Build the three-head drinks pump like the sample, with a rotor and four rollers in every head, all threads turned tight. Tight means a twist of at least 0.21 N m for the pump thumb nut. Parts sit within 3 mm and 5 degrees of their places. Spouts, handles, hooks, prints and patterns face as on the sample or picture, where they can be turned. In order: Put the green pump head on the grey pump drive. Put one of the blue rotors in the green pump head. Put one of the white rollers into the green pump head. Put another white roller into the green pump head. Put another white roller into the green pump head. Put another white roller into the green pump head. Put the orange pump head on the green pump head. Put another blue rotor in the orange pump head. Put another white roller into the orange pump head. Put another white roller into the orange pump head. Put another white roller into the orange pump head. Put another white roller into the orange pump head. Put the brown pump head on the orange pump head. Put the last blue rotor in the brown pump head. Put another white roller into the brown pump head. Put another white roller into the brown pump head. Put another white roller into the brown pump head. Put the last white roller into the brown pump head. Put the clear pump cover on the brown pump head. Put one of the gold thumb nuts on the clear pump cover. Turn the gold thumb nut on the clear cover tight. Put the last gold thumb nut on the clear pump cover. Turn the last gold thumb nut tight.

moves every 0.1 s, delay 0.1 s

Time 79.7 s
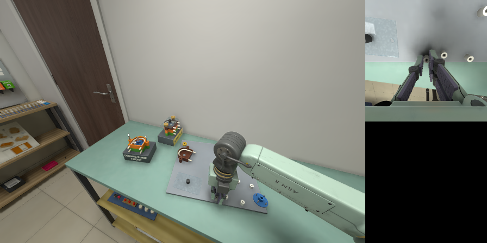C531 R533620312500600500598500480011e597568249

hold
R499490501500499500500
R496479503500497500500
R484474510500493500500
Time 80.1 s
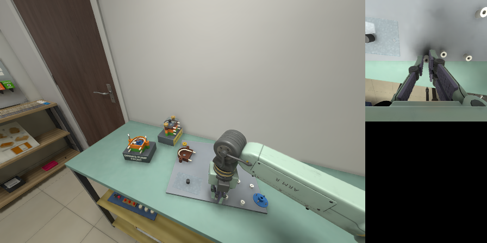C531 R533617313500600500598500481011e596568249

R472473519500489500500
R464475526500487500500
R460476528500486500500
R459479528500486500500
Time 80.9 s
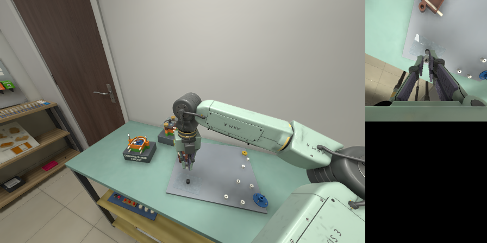C531 R503597333500600500598500519011e581552286

R459485529500486500500
R458486529501486500500
R458487530501486501500
R457487531501486501500
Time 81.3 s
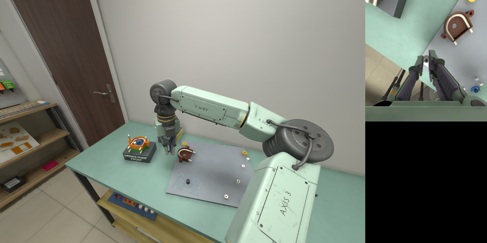C531 R484591346501600499592500539011e565548304

R457488530501486500500
R458490530501487500500
R458491531501486501500
R457494531501486501500
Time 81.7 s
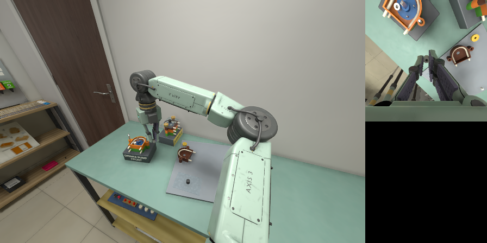C531 R465586359500600499582500557011e545547317

R458497531501486500500
R457501531501486500500
R460507530501487500500
R472513521501490500500
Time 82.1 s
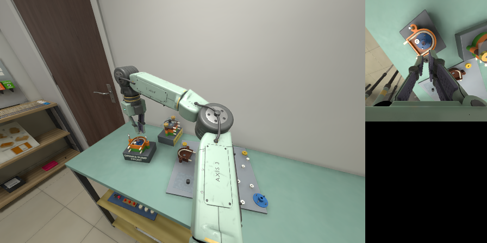C531 R447585372500600499568501573011e523548325

R485518513501493501500
R495523507501496501500
R499526503
R500517500
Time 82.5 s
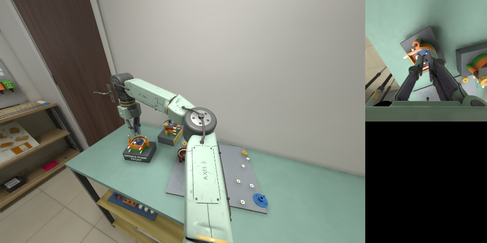C531 R440593377500600499561501579011e513552328

R501506500501500500500
hold
R500499500
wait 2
R500504500
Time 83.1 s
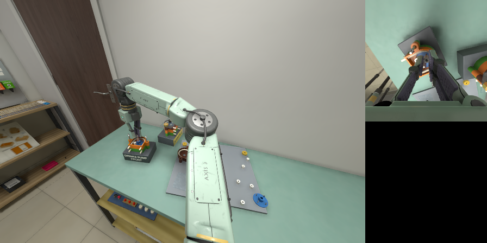C531 R440596377500600500561500579011e515554329

R500508500
R500509500
R500508500
hold
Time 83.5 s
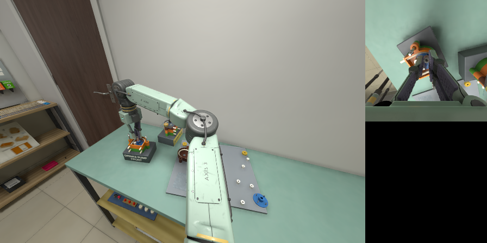C531 R440598377500600500561500579011e515555329

R500502500
hold
hold
R500500500500500500506
hold
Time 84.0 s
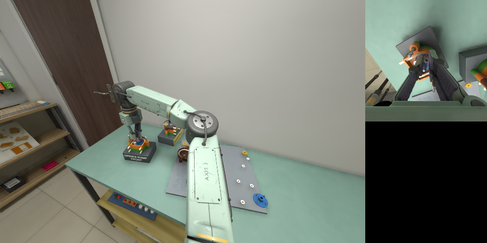C531 R440600377500600500561500579011e515556330

hold
hold
R500490500
R500472500
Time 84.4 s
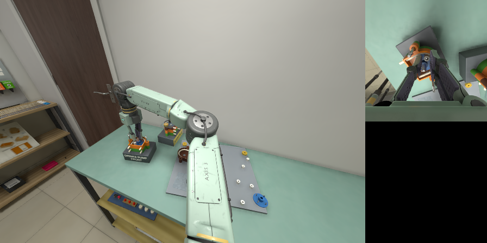C531 R440600377500600500561500579017e515556330

R502465498500499500504
R507472495500498500500
R518483490500497500500
R532489481500495500500
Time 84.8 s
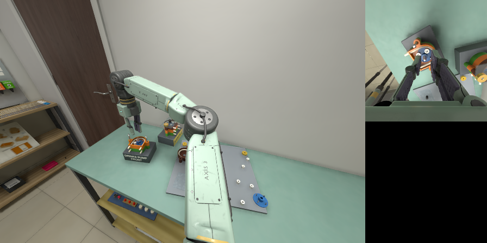C531 R442588376500600500560500580021e514550328

R541494474500494500500e548500491
R545500472499494500500
R547505471499494500500
R547507471499494500500
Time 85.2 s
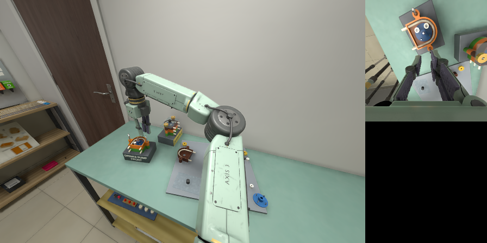C531 R457585366500600501553499585021e533549324

R546509471499493499500
R546511472499493499500
R547513471499494500500
R547513471499494500500e545507467
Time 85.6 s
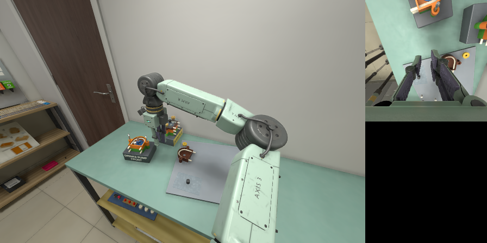C531 R477588354500600501544499590021e555553314

R546514472499493499500e542501462
R545514472499493499500e539506461
R544514472499494500500e537506457
R545516472499494500500e535504452
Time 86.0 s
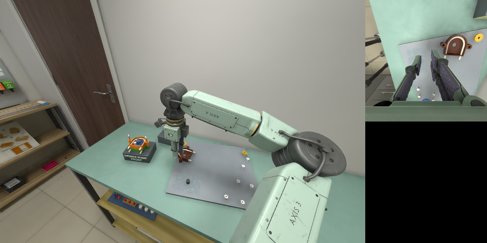C531 R497594342500600501536499593021e574555299

R545516472499493500500e532507450
R544517473499493500500e527504446
R543517474499494500500e523508447
R543518473499494499500e520515449
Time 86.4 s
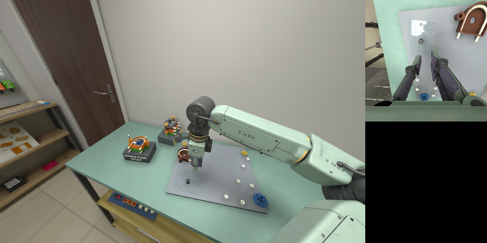C531 R516601330499600501526499596021e588558276

R544520473499494499500e516510443
R543521473499494499500e512510442
R536519478500494500500e508518454
R527519483500495500500
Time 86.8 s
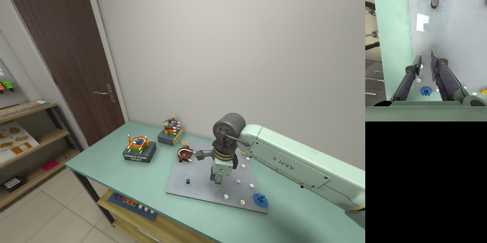C531 R535609318500600500518500598021e595563252

R516514490
R507507496499499499500
hold
hold
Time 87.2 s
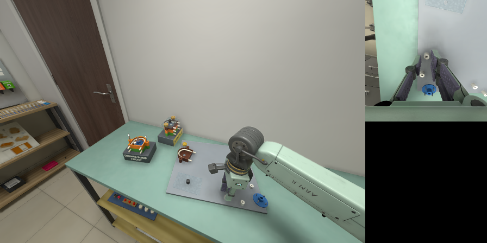C531 R543616313500600500513500599021e597570242

R500500500
R500503500
R500508500
R500510500
